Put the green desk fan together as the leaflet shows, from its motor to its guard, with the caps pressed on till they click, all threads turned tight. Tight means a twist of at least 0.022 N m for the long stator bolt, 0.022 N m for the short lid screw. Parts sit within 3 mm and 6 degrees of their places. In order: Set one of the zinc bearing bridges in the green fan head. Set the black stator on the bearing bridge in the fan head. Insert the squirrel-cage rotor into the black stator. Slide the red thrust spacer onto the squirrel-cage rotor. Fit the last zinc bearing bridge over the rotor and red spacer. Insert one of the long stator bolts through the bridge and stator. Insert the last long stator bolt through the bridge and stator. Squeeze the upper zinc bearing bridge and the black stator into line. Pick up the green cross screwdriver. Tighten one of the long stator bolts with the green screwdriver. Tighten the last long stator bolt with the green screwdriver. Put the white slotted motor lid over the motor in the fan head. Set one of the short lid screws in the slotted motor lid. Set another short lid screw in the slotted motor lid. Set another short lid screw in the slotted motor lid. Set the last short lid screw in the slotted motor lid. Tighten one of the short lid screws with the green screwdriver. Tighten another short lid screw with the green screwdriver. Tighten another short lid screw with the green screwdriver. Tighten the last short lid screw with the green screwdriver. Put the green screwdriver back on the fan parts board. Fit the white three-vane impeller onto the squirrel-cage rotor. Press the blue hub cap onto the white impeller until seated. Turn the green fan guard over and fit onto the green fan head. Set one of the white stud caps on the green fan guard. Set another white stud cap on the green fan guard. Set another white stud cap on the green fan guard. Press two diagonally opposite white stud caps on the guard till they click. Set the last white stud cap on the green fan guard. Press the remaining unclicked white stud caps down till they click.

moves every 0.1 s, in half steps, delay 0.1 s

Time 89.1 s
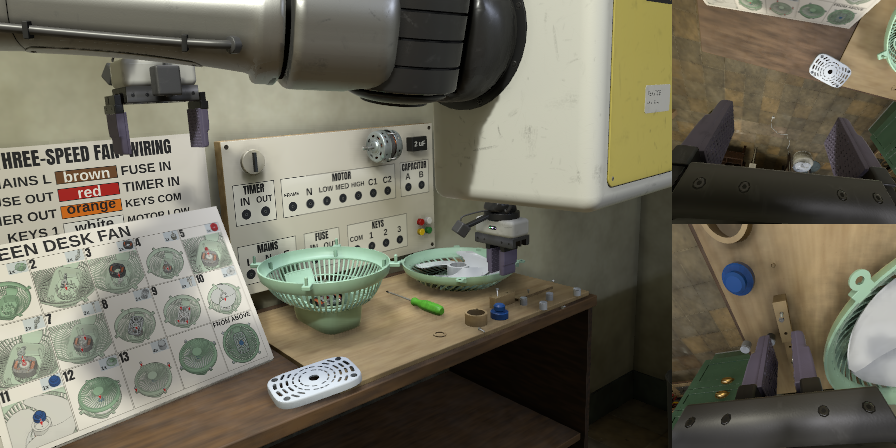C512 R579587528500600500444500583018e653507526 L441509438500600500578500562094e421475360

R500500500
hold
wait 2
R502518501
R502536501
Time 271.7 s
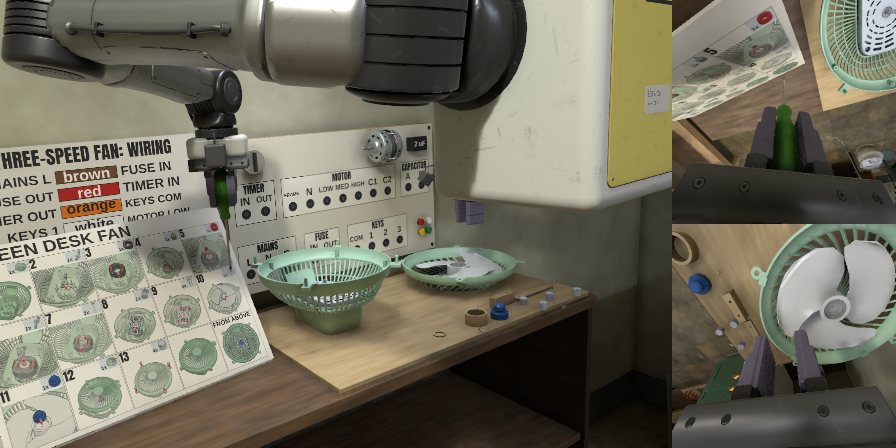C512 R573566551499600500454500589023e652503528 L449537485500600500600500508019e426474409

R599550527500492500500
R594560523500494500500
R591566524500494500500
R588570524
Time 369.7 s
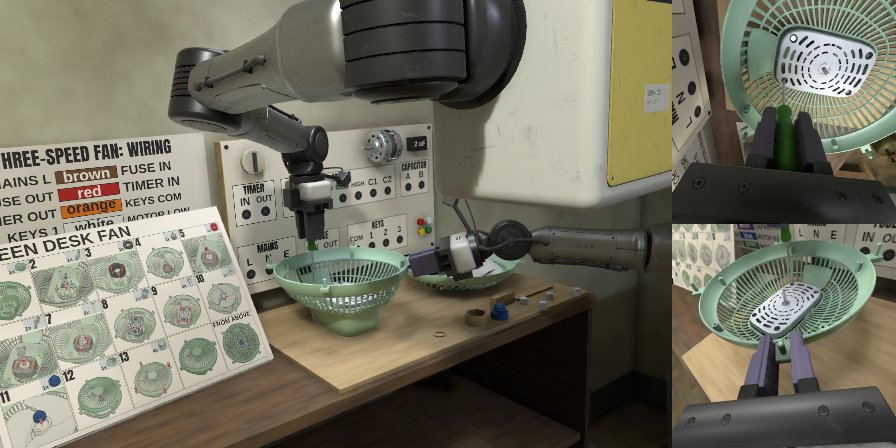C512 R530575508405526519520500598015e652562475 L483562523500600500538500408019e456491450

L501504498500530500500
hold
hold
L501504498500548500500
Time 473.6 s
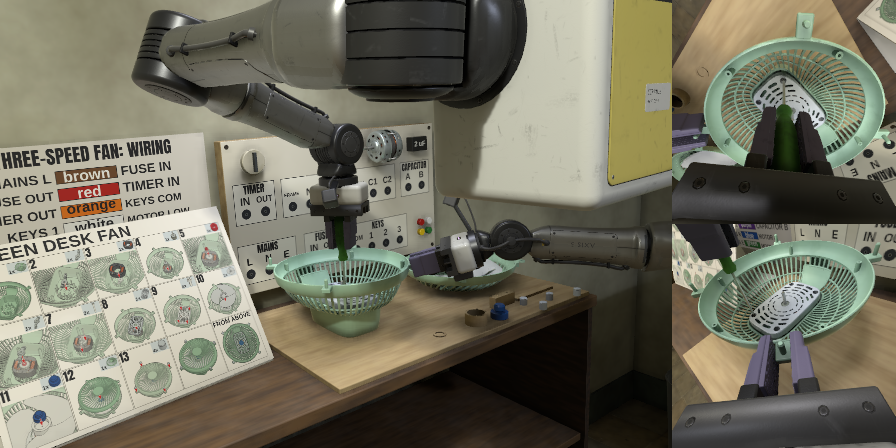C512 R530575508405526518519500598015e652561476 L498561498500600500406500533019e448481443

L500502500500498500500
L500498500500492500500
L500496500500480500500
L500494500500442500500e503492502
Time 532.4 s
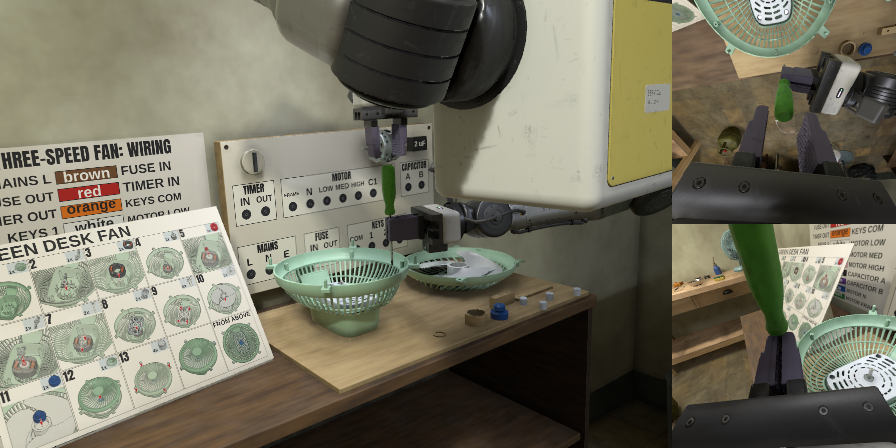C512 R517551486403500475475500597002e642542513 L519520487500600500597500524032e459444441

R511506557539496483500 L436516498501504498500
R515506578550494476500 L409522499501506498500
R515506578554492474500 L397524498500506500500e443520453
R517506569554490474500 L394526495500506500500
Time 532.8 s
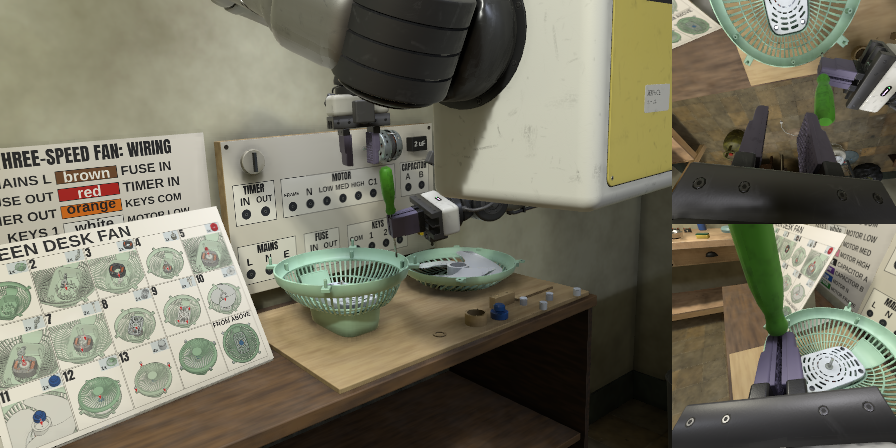C512 R520553500406523475470473591002e642524525 L502525487500600500598500521032e448448433

R516508561551488474500 L393524497502508501500
R512506556550484473500e482410539 L393526497502508501500
R513506554550480473500e480416532 L393526497500508500500
R513504551550476473500e479424527 L393526497500508500500
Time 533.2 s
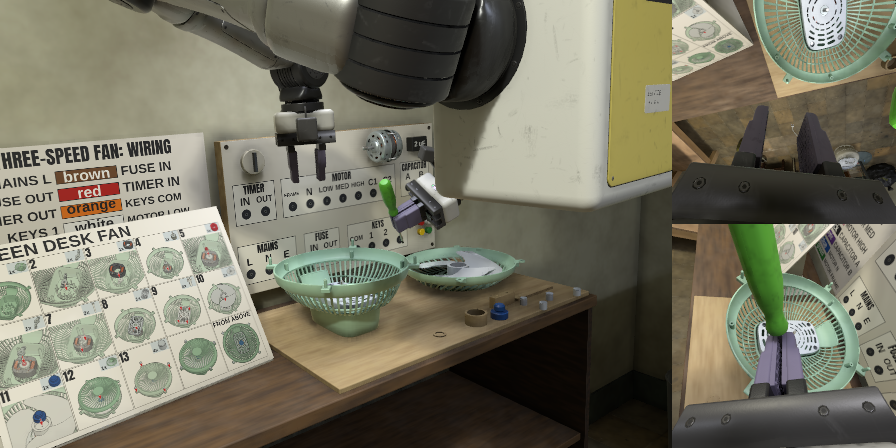C512 R523554512415548478453450572002e639505534 L480530486501600501599499515032e437455422

R515504552548474472500e477438520 L391524496499506502500
R515504552545470472500 L394526495499506502500
R515506552544468471500 L398524496500508500500
R515506552541466471500 L418520497e481518472
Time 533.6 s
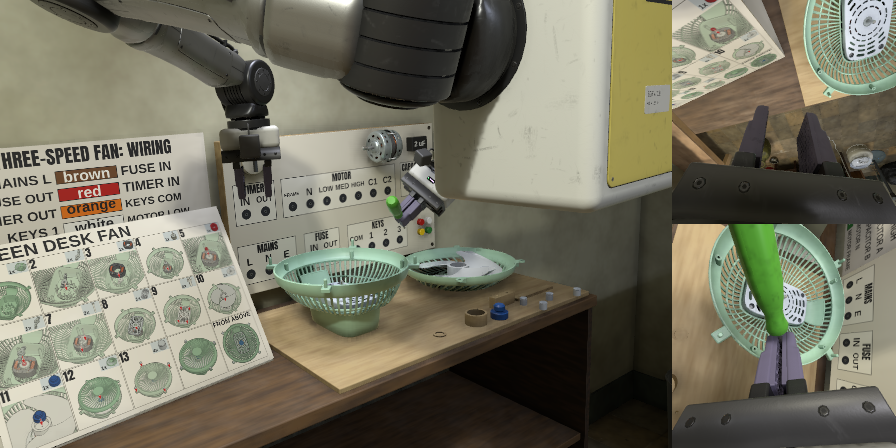C512 R527555523431571482430442541002e634494537 L457535485501600500600499510032e430461413

R514508550539464470500 L443512498502504501500
R516510548536462470500 L470506502
R515514545533460468500 L487504500
R513516541530458468500
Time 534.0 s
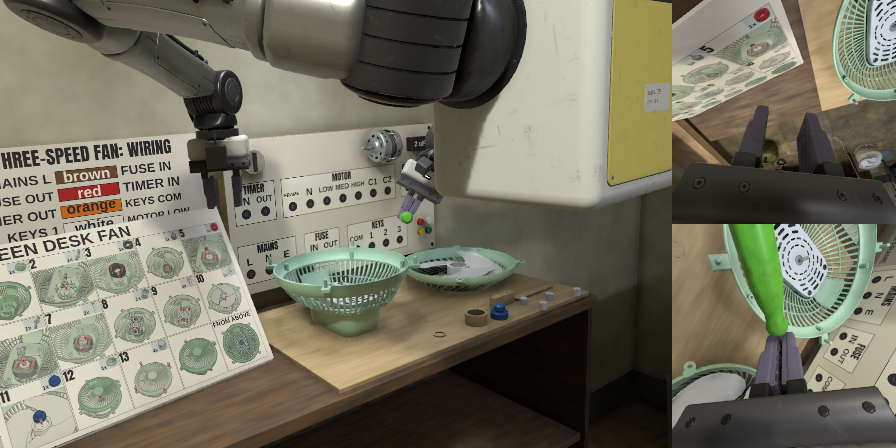C512 R530558533453588488412454505002e628488539 L449537485500600501600499508032e429463411

R511522537528458468500
R513544538525460469500
R515566540521462471500
R512590527515466474500e441522507
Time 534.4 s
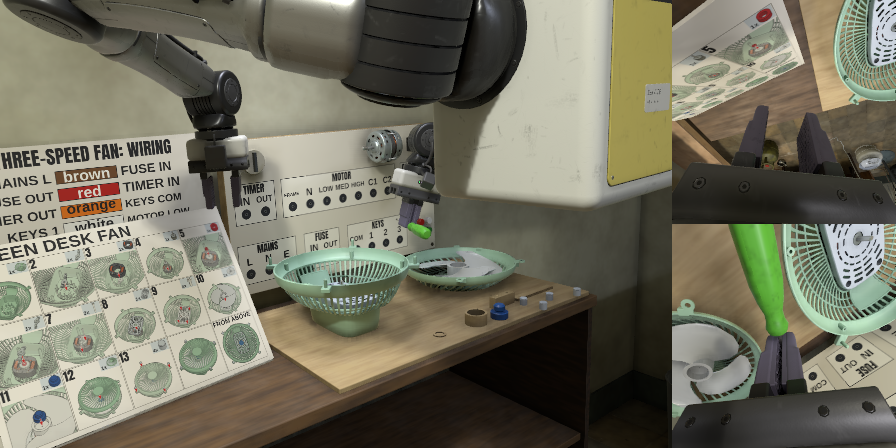C512 R532566542477597494407476471002e618488541 L449537485500600501600500508032e429462411

R507604513510470477500e438532504
R503612505509472479500e436544500
R503610502508474481500e437552496
R504600501508478483500e442552493
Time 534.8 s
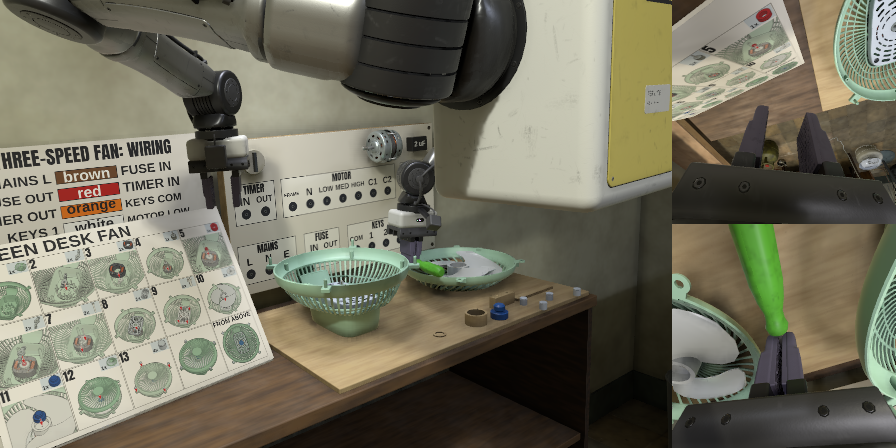C512 R534589544494600498413493451002e604497542 L449537485500600501600500508032e429462411

R504586501506484487500e453546491
R503562500503490492500e468534492
R501538498
R500514500500500500500
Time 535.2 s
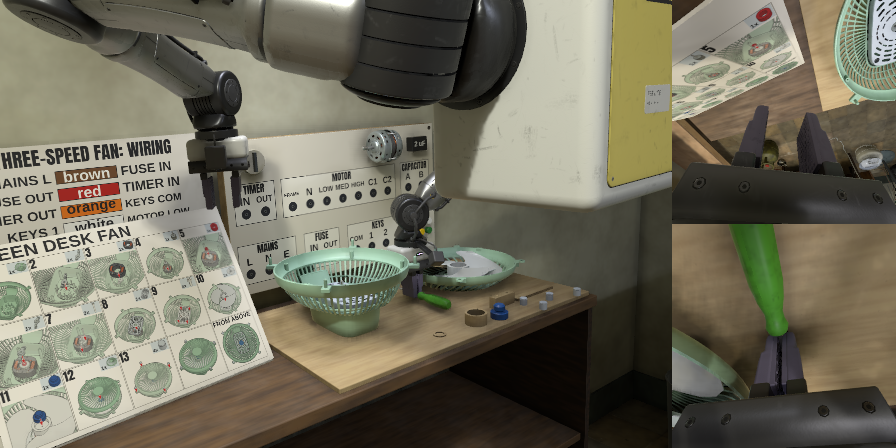C512 R534603543500600500418500443002e597504540 L449537485500600501600500508032e429463411

hold
hold
R500500500
R500500500500500500511
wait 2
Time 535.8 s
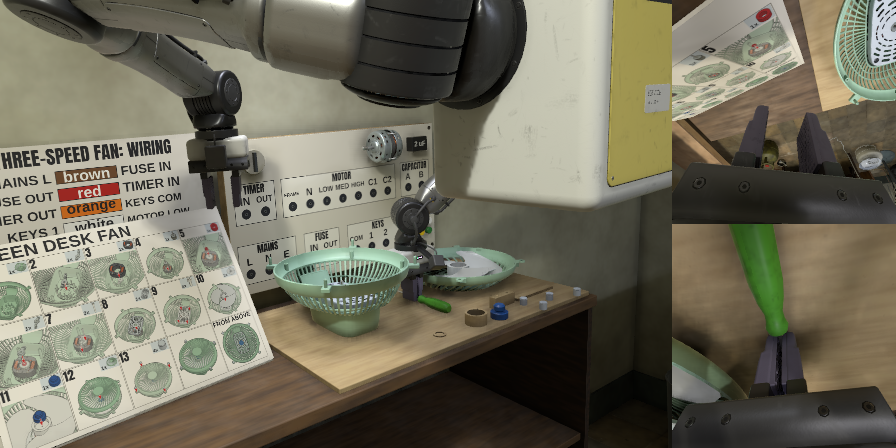C512 R534604544500600500417500444002e597505540 L449537485500600501600500508032e429463410

hold
hold
hold
hold
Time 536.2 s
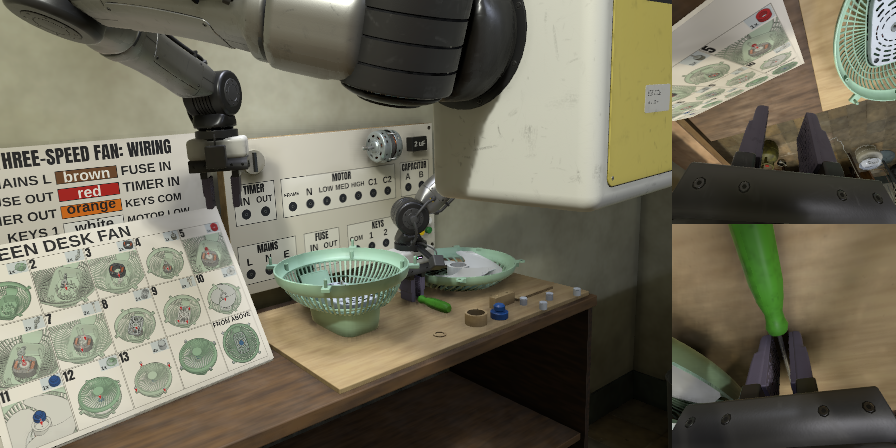C512 R534604543500600500417500444013e597505540 L449537485500600501600500508032e429463410

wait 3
R500496500500500500508
R500478500
R500458500500500500516
R500446503
R500448500
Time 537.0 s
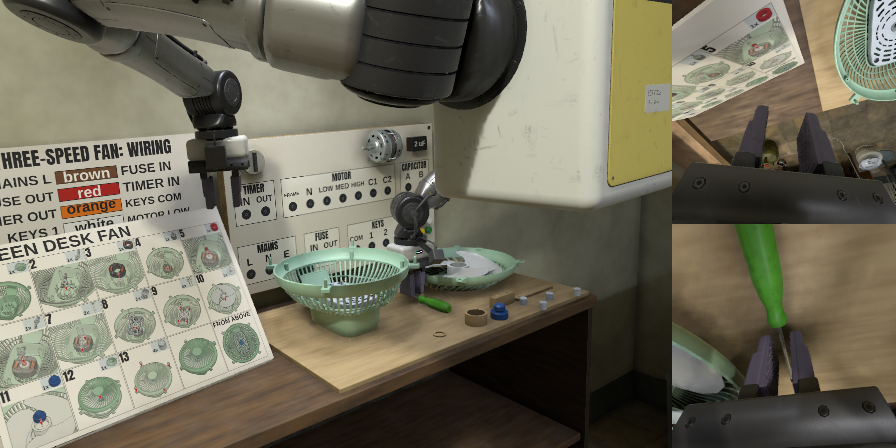C512 R534598543500600500417500444025e599500541 L449537485500600501600500508032e429463410

R500468500
hold
hold
hold
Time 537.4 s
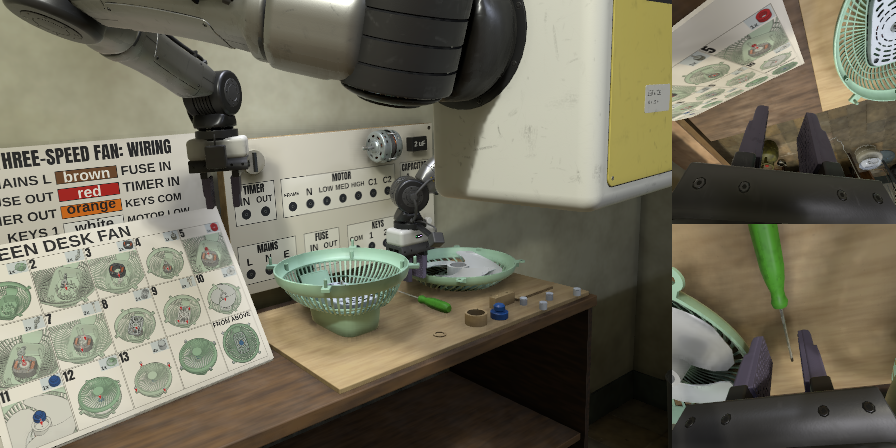C512 R534592544500600500417500444029e601498541 L449537485500600501600500508032e429463410

hold
R511476511500520500524
R527456524500544500530
R545456540500564500500
R556474549500576500500e553480501
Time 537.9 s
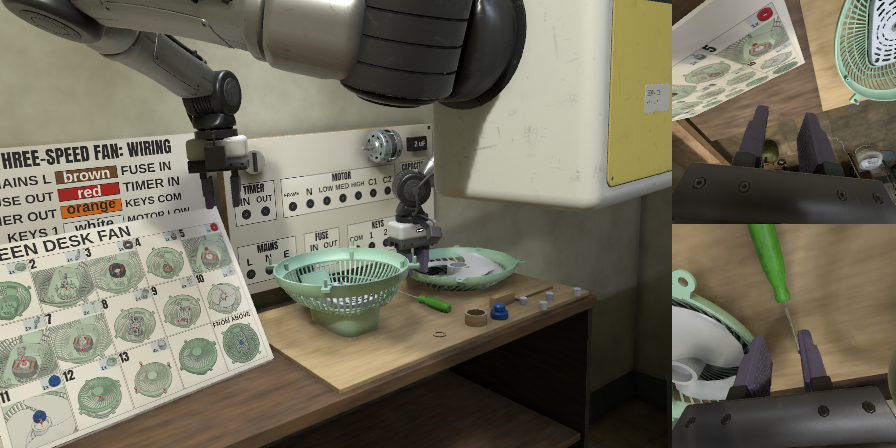C512 R538586547500600500408500462038e607495542 L449537485500600501600500508032e429463410

R559488554500582500500
R561496558500582500500
R562500560500584500500
R565502559500584500500
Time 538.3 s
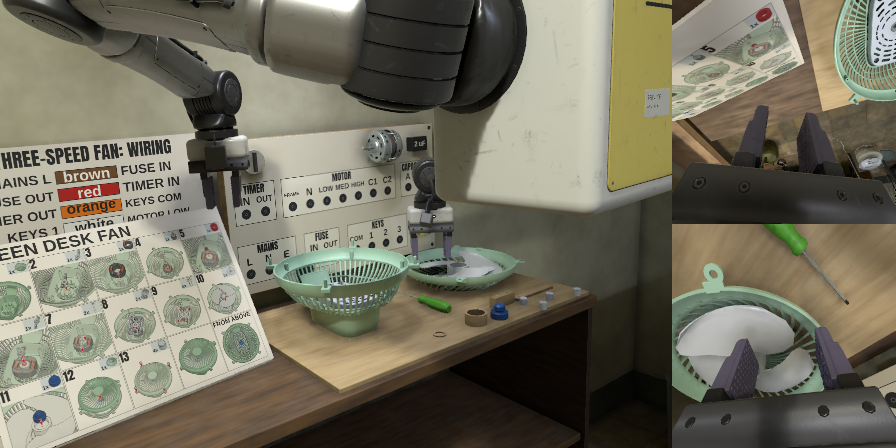C512 R550584559500600500402500519059e618493541 L449537485500600501600500508032e429463410

R564502558500584500500
R562500557500578500500e533496493
R552500547500550500500
R538498535
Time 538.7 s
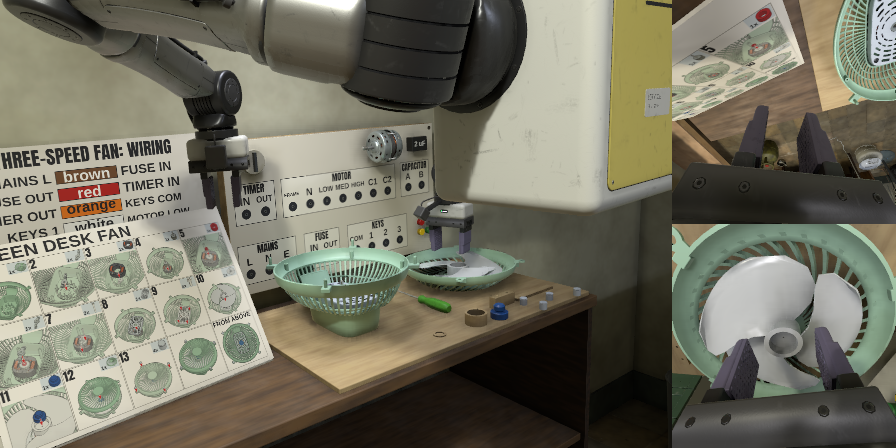C512 R563584571500600500429500570059e625493540 L449537485500600501600500508032e429463410

R521500519
R508500509
hold
hold
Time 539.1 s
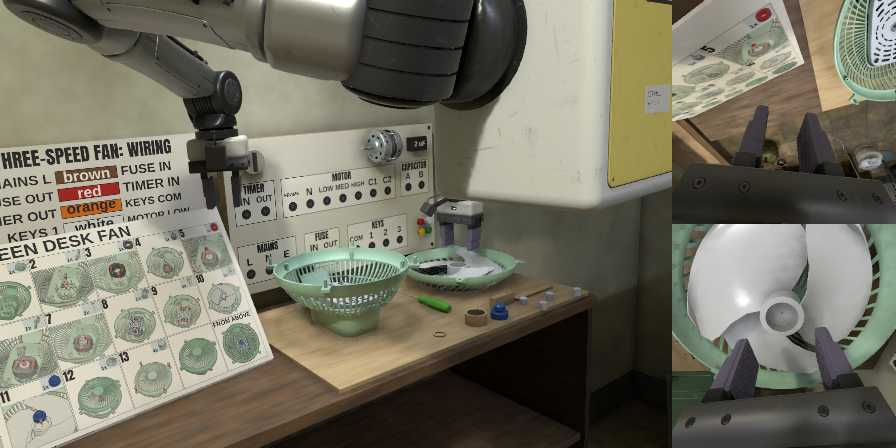C512 R567584574500600500431500572059e627494539 L449537485500600501600500508032e429463410

hold
R504520501
R508540503
R506548502
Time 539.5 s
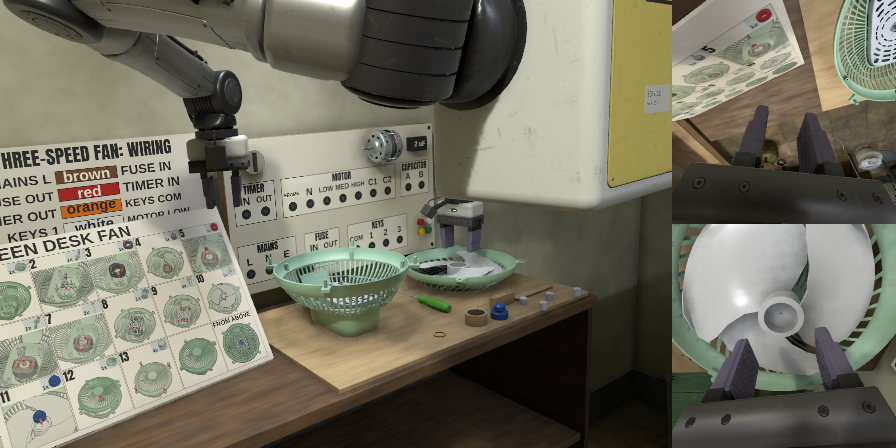C512 R568588575500600500430500572059e626496539 L449537485500600501600500508032e429463410

R502544501 L500500500
R502534501
R500524500
R500512500
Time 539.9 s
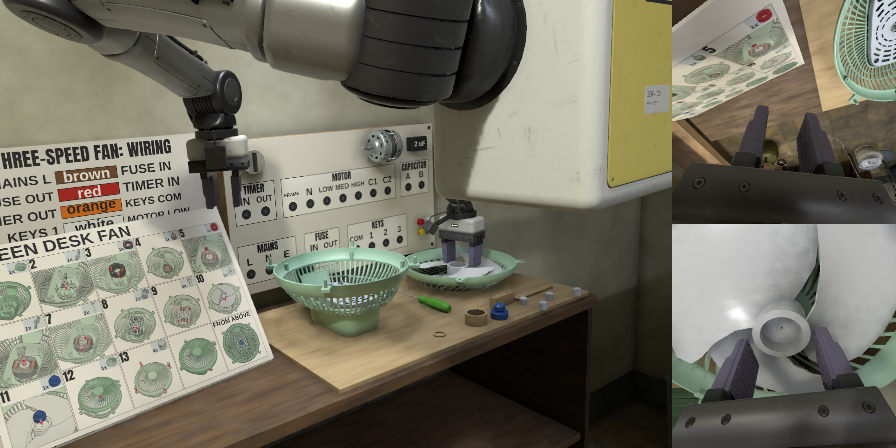C512 R568596575500600500430500572059e623500539 L449537485500600501600500508032e429463411

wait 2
R502500501500500500493
hold
R500500500
R501500498500500500493
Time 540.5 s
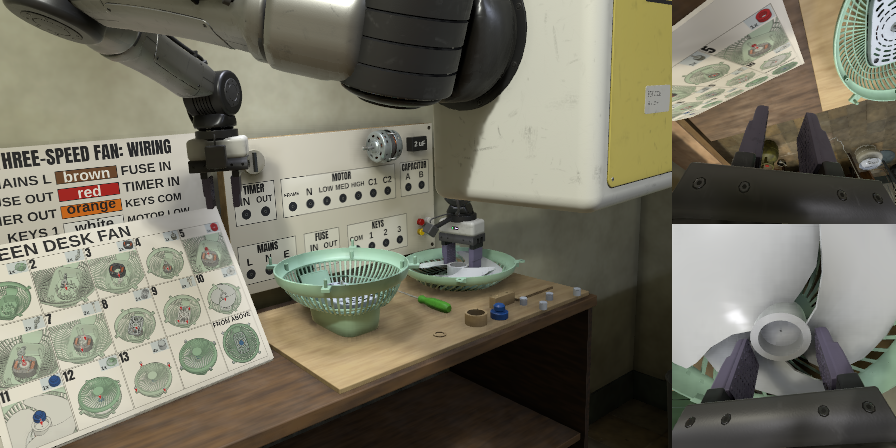C512 R568596575500600500430500572052e623500539 L449537485500600501600500508032e429463411

R501500498500500500493
R500500500500500500493
hold
hold
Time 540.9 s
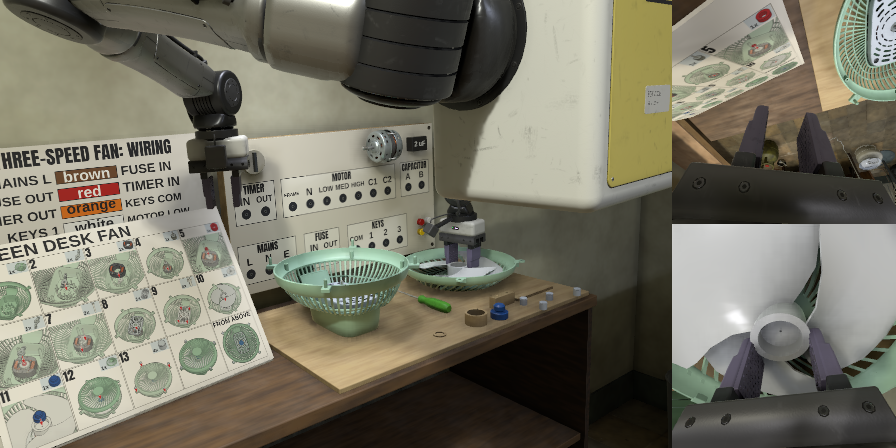C512 R568596575500600500430500572047e623500539 L449537485500600501600500508032e429463411

R500500500500500500493
R500500500500500500504
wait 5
R500472500
R497444498
R485426490
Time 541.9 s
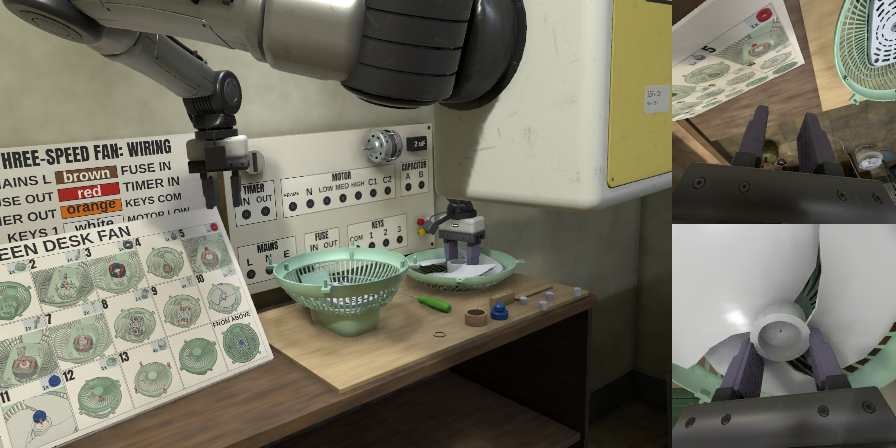C512 R568591575500600500430500572047e625497539 L449537485500600501600500508032e429463410

R468424480e505458504
R446422462
R432426451
R423432446
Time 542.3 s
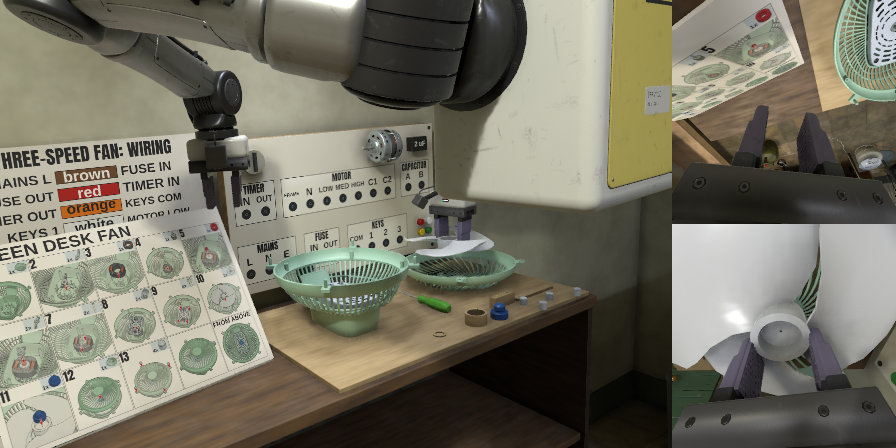C512 R558575568500600501430499572047e625489540 L449537485500600501600500508032e429463410

R418440443498496499500
R413452439500472500500e446478511
R410466436500444500500e433478508
R407482434500426500500
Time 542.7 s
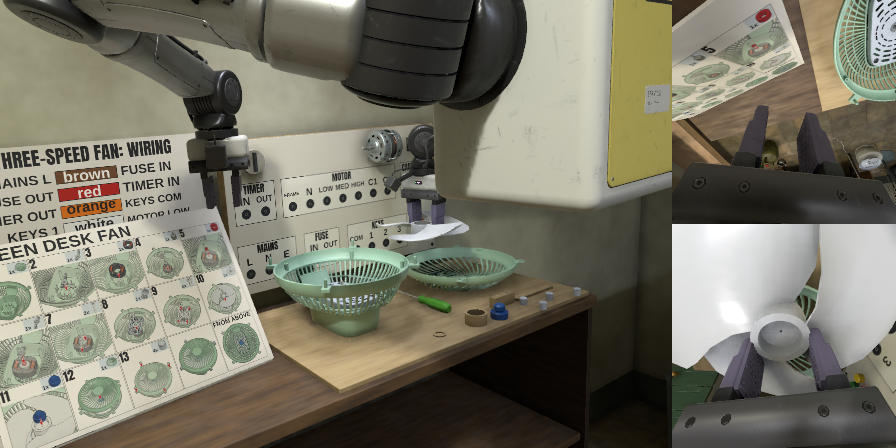C512 R541564555500600501417500557047e614484542 L449537485500600501600500508032e429462411

R405492433498420499500
R405498433499416502500
R405500433499416502500
R405500433500418500500
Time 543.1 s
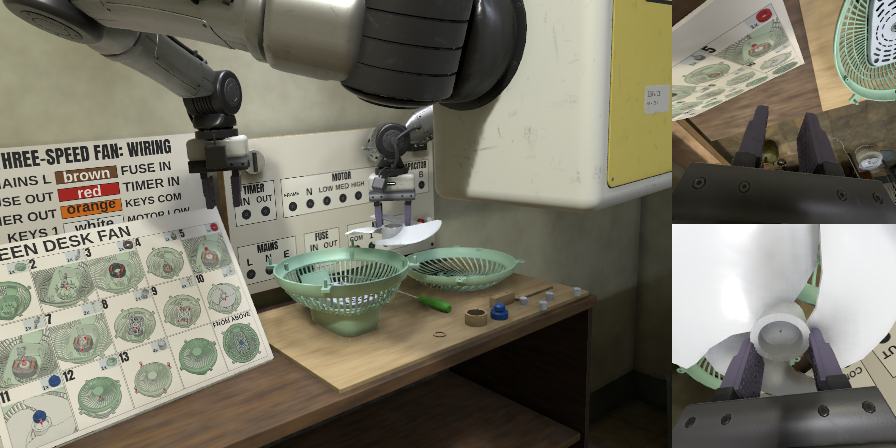C512 R521564541500600500400500500047e596485542 L449537485500600501600500508032e429463411

R405498433500418500500e404502486
R405500433499416502500e404500480
R412502438499422502500
R438514456500444500500
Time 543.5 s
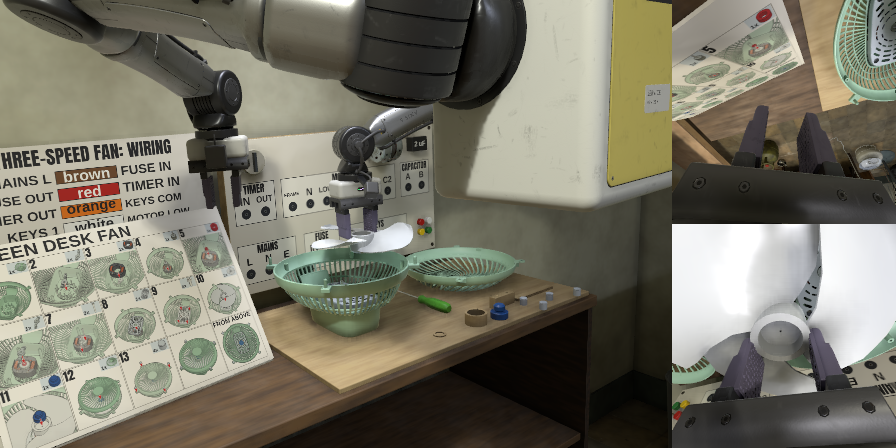C512 R501564527500600500417500444047e576486538 L449537485500600501600500508032e429463411

R466522476500470500500
R491520493
R498510499500498500500
hold
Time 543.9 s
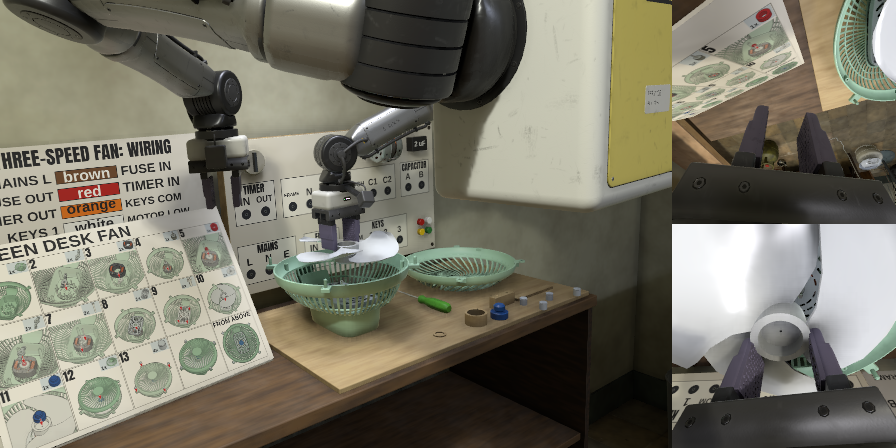C512 R497567524500600500425500433047e571488536 L449537485500600501600500508032e429463411

hold
hold
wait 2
R491516483
R483532466
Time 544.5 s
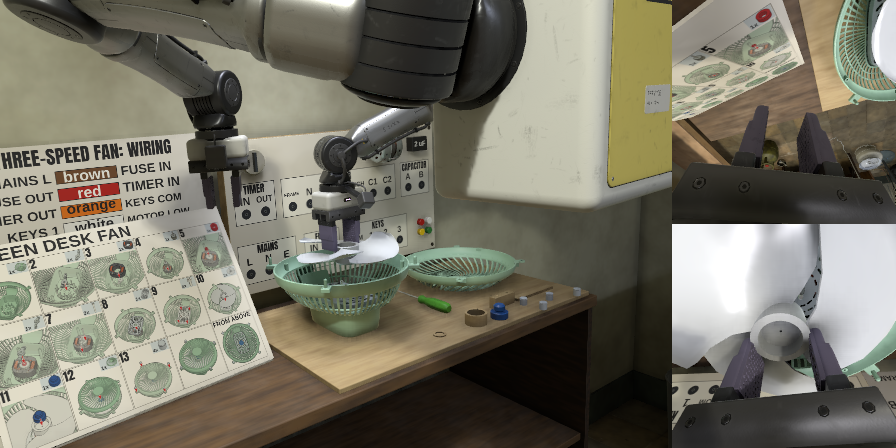C512 R497567524500600500425500434047e570489536 L449537485500600501600500508032e429463411

R483534466
R489522481
R497512495
R500506500
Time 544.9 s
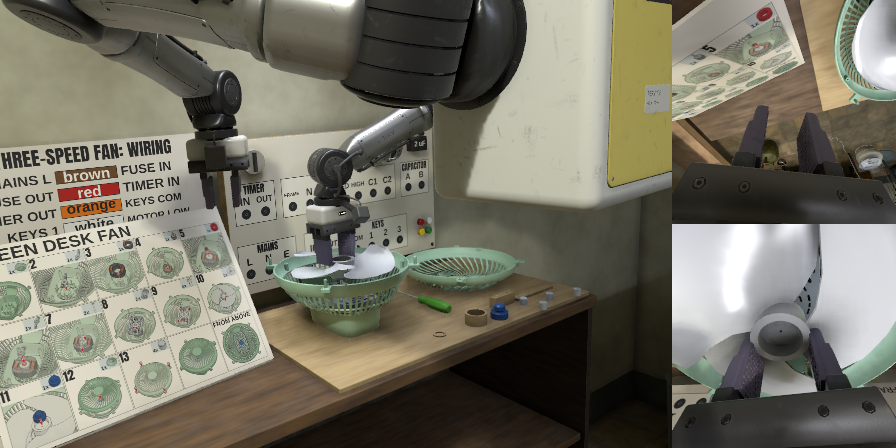C512 R494574518500600500425500433047e566493534 L449537485500600501600500508032e429463411

hold
hold
hold
hold
R498498499
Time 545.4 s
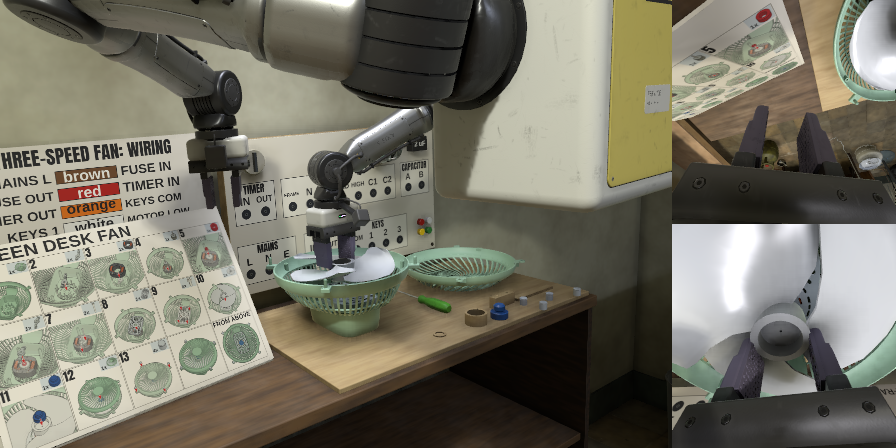C512 R494574518500600500425500433047e566493534 L449537485500600501600500508032e429463411

hold
hold
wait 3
R500508500
R500512500
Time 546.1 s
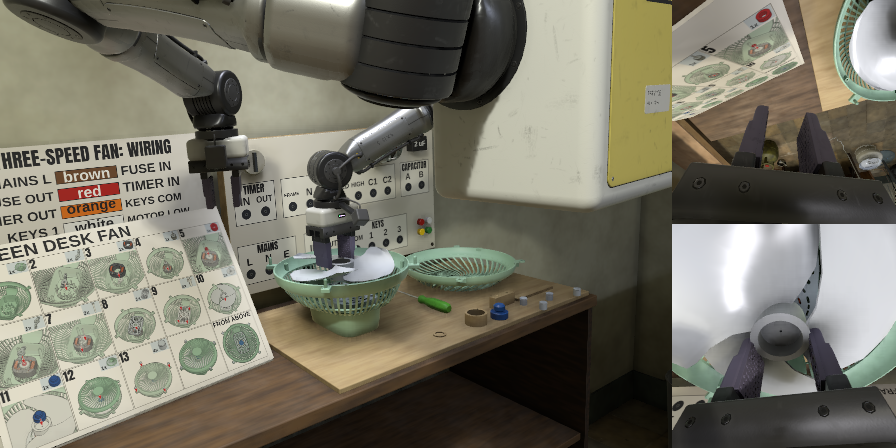C512 R494574518500600500425500434047e566493534 L449537485500600501600500508032e429463411

R500510500
hold
hold
hold
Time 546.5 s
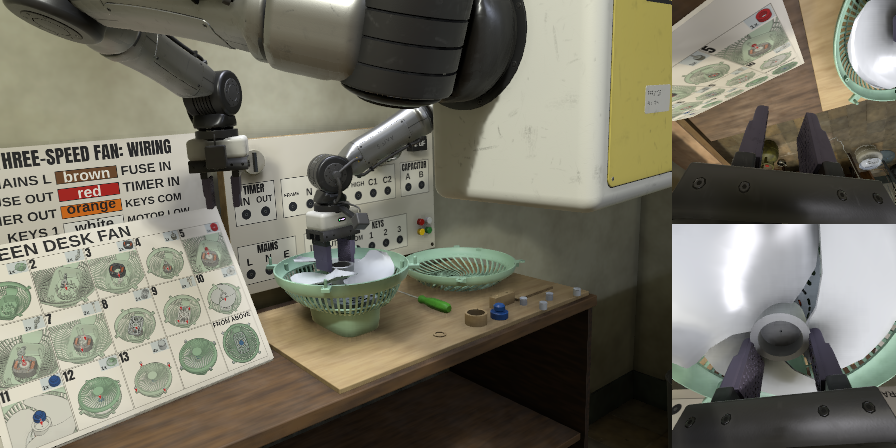C512 R494576518500600500425500433047e566494533 L449537485500600501600500508032e429463411

R500510500498500499500
R500520500
R501516498
R500506500
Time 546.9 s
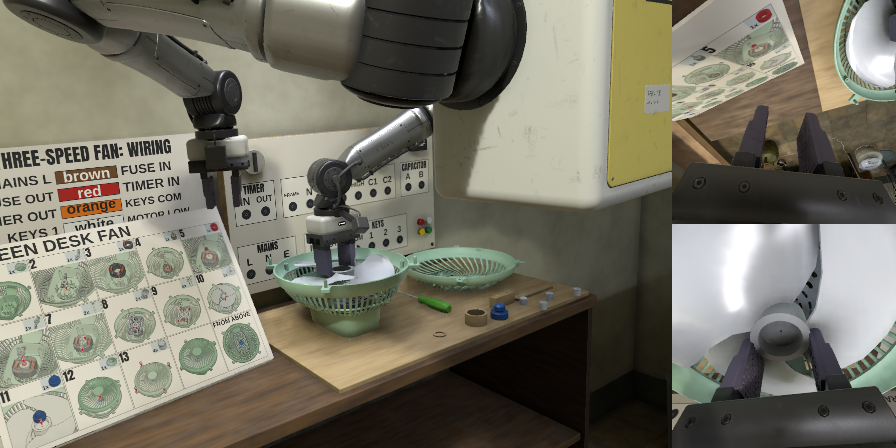C512 R494578518501600499425500433047e565496533 L449537485500600501600500508032e429463411

hold
hold
R501502498500500500511
hold
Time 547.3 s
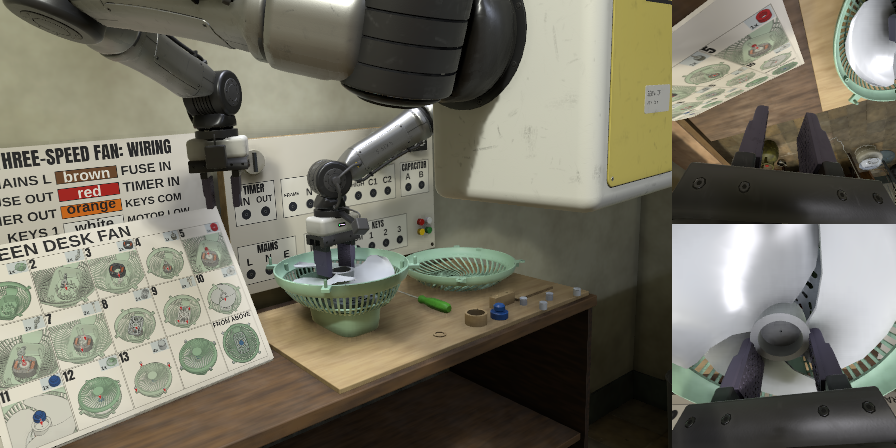C512 R494578518501600499425500433047e565496533 L449537485500600501600500508032e429463411

hold
R500502500
hold
hold
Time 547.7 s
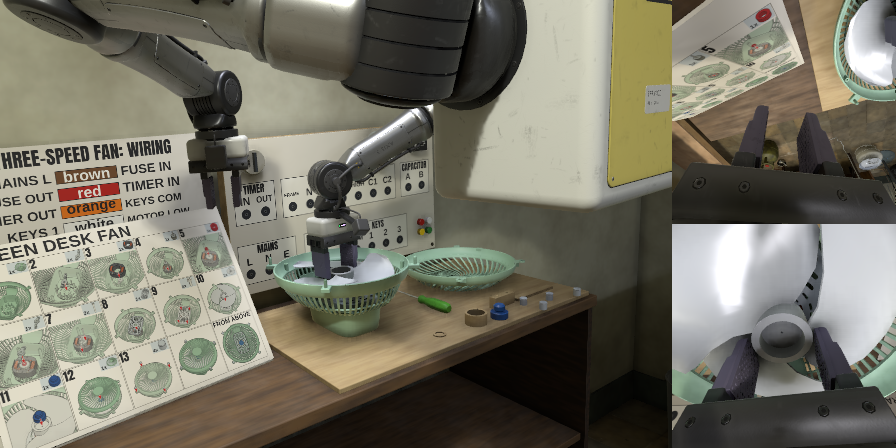C512 R494579518501600499425500433058e565496533 L449537485500600501600500508032e429463411

hold
hold
hold
hold
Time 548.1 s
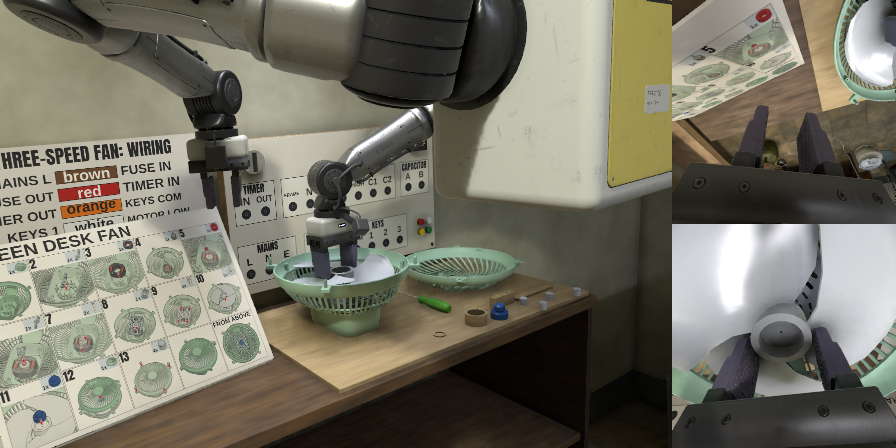C512 R494579518501600499425500433058e565496533 L449537485500600501600500508032e429463411

R500494500
R500474500
R500452500
R499444502
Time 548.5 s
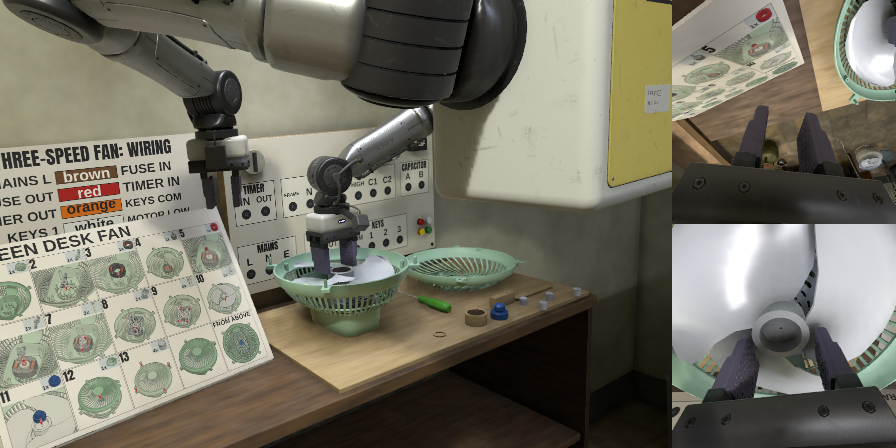C512 R494573518501600499425500434058e566493534 L449537485500600501600500508032e429463411

R500454500
R500472500
R500488500
R500496500
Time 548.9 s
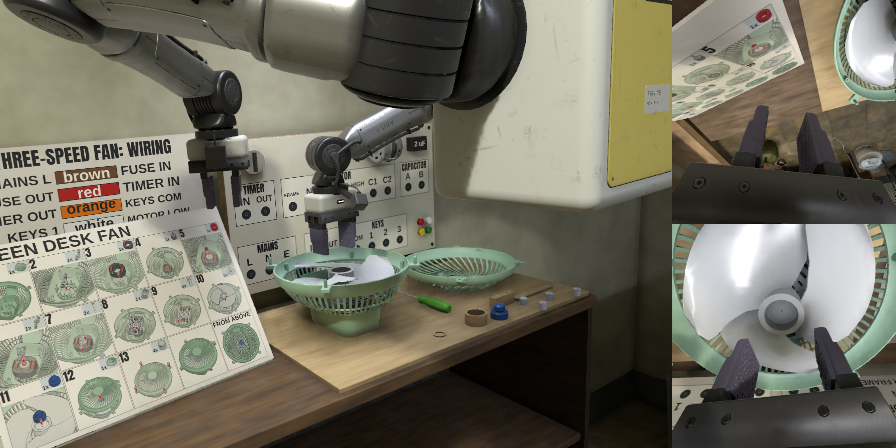C512 R494567518501600499425500433058e567489534 L449537485500600501600500508032e429463411

hold
hold
hold
R534500499500500500493
R569500496500502500500
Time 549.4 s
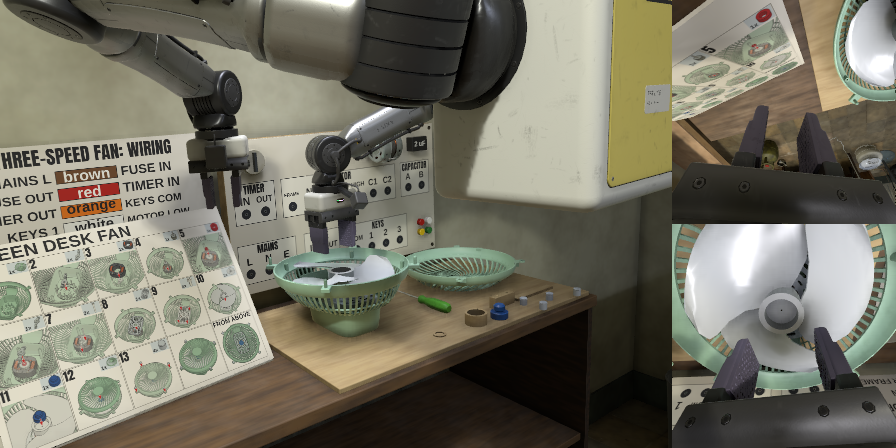C512 R496567517501600499425500433058e569488535 L449537485500600501600500508032e429463411

R599500494500504500500
R610502490500504500500e589480527
R616500489500506500493
R614500491500508500500
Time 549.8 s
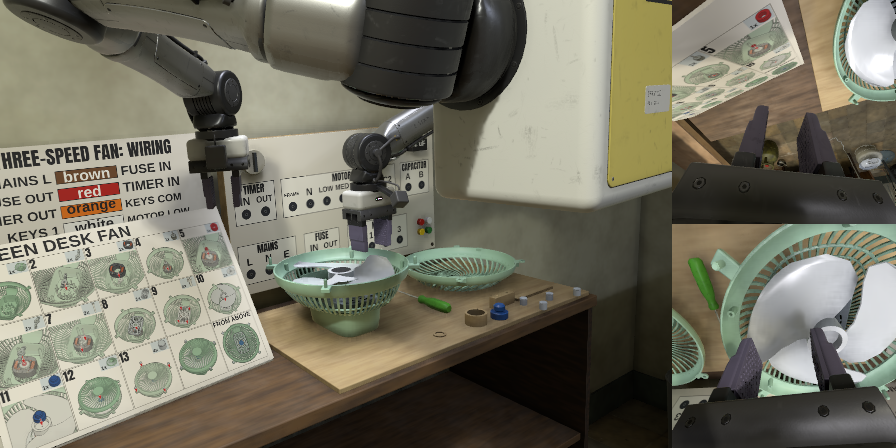C512 R518566516500600500423500436044e587485541 L449537485500600501600500508032e429463410

R616502492500508500496
R614506491501508498500
R613516490501508498500
R609530492500508500500
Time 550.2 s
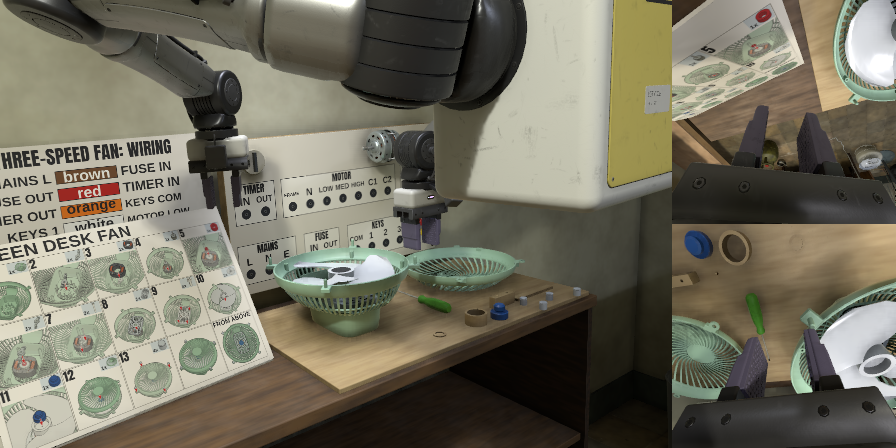C512 R542568514500600500420500441040e609485542 L449537485500600501600500508032e429463410

R604546491498506499500
R597560493e589540484
R587572493e585550480
R582574493500502500500e578558472
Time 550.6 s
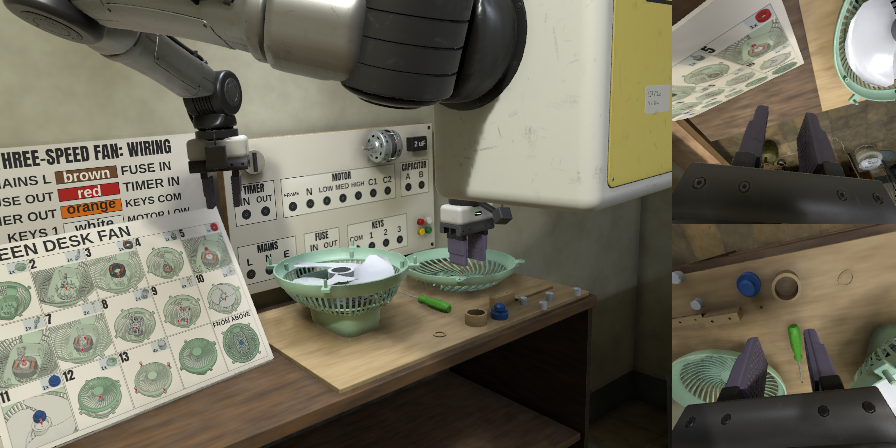C512 R562580513500600500418500443040e628493539 L449537485500600501600500508032e429463410

R563560494e560544476
R541540497
R518520499
R507508501
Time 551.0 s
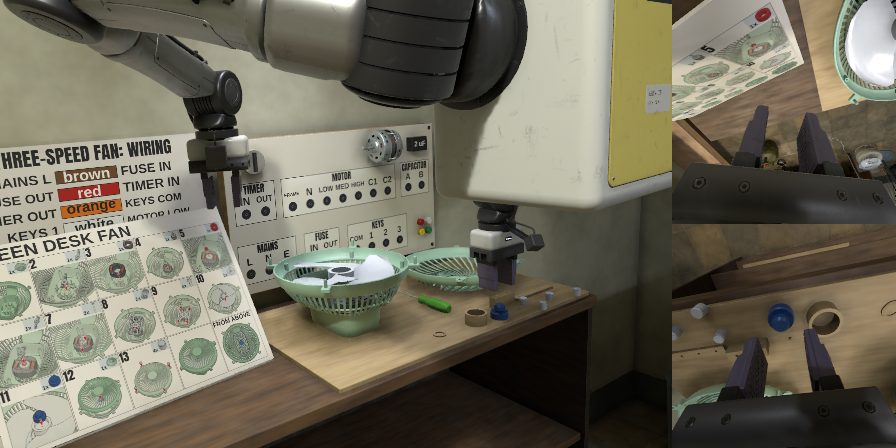C512 R572589512500600500418500443040e637499536 L449537485500600501600500508032e429463411

hold
hold
hold
R500524500
R501548498
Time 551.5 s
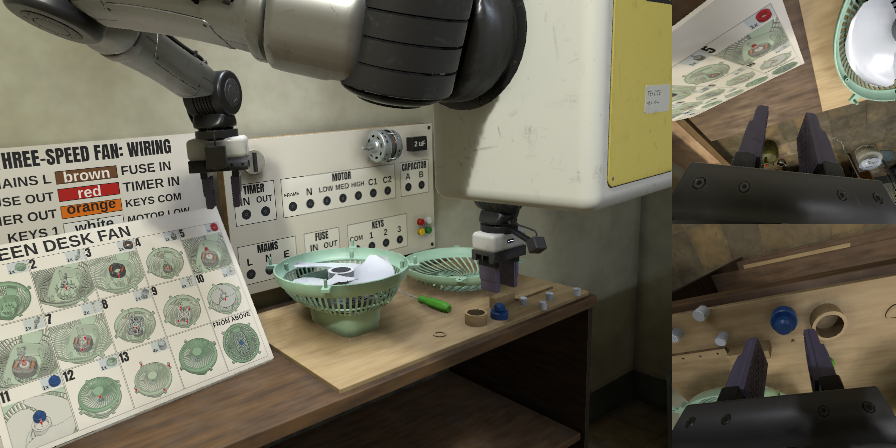C512 R572590512500600500417500444040e637500535 L449537485500600501600500508032e429463411

R501556498
R501546498
R500528500
hold
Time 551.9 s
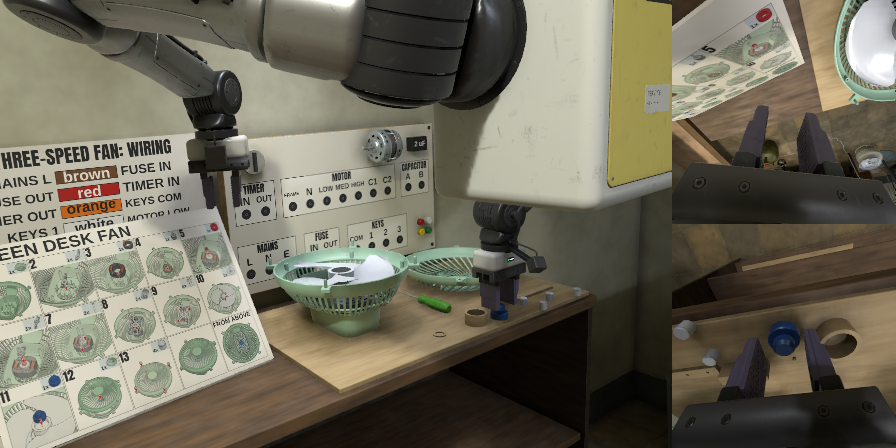C512 R573600512500600500417500444040e634505536 L449537485500600501600500508032e429463411

hold
R500498500500500500460
hold
R500500500
hold
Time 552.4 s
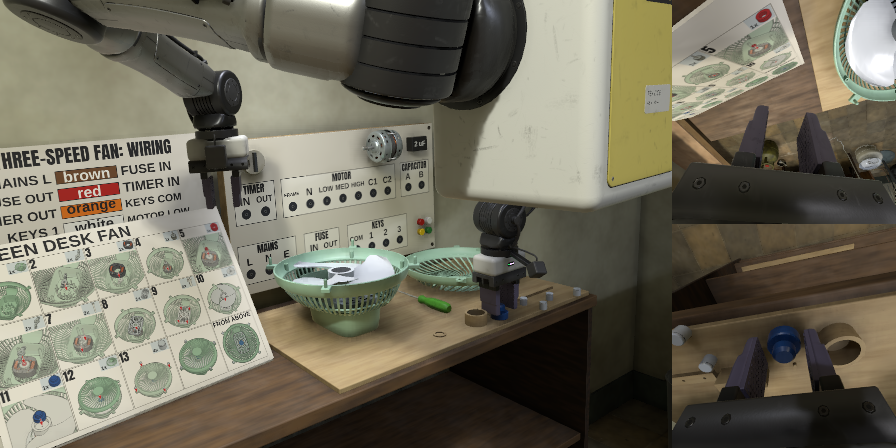C512 R573601512500600500418500443038e634505536 L449537485500600501600500508032e429463411

hold
hold
hold
hold
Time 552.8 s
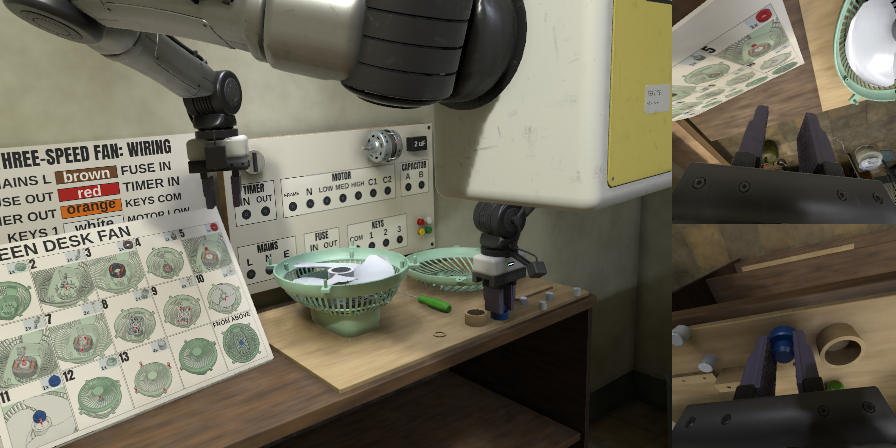C512 R573601512500600500418500443020e634505536 L449537485500600501600500508032e429463411

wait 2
R494470501
R489438501
R483412502
R479404501e503452505
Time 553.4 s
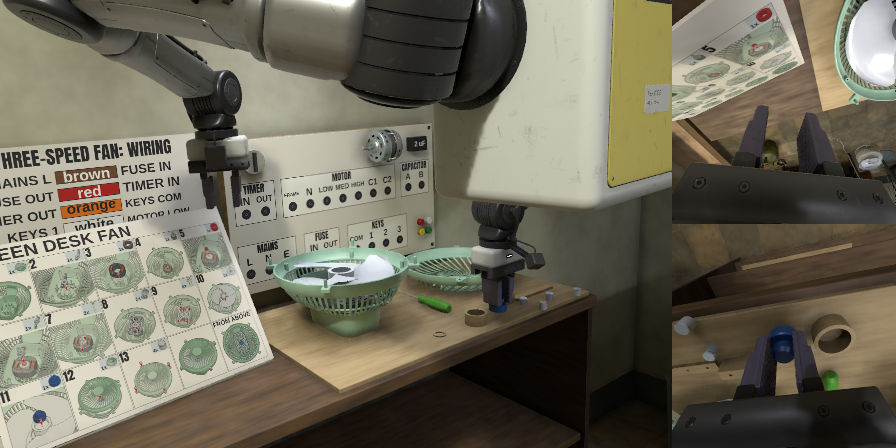C512 R571592512500600500417500444020e636500536 L449537485500600501600500508032e429463411

R472398500
R463400501
R449410503
R432424502
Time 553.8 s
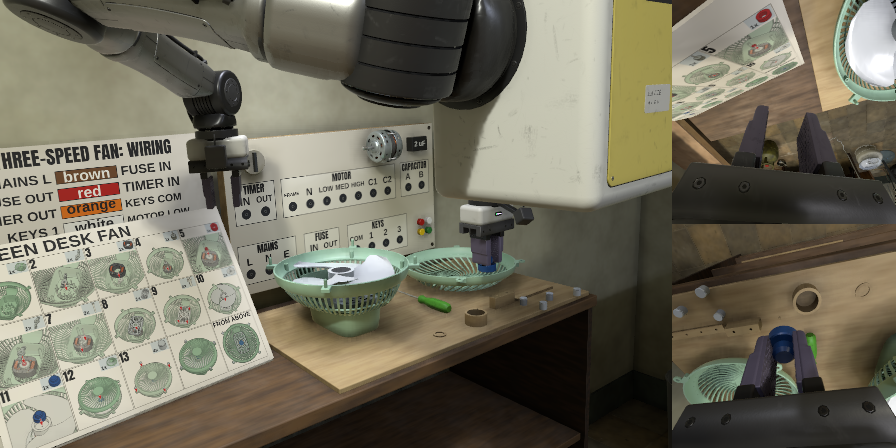C512 R565571512500600500417500443020e634491538 L449537485500600501600500508032e429463411

R412446505
R399468505e399484522
R395486504e388492516
R392496504e390496510
